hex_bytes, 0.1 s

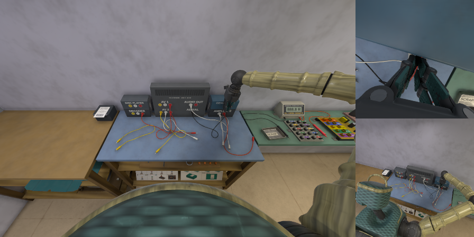R 346 552 642, 0 100 5, 100 0 1, 11. Base. Head 0 46. Camera 683, 0 72 70, 100 0 0

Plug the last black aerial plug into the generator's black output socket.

82E8007FE80280D7FCFFF800800800800800
